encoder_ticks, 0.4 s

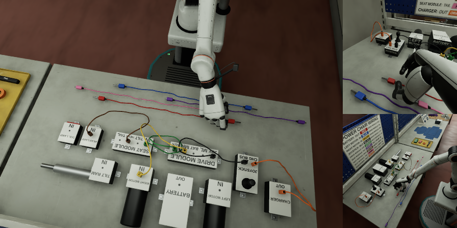R joints -12 16 129 109 23 -95, 582 240 895, -3 50 -86, 100 5 -1, 13, tips 24 42 155, 24 91 157, 9 62 105, -14 57 94, -30 55 85. Torso joints 505. Base. Camera 968 47 1790, -37 -6 -93, -18 98 1
1911,2233,3511,3285,2304,971,13,24,42,155,24,91,157,9,62,105,-14,57,94,-30,55,85,505,0,0,2048

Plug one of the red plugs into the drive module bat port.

1863,2280,3508,3509,2301,785,13,24,42,155,24,91,157,9,62,105,-14,57,93,-30,56,84,505,0,0,2048
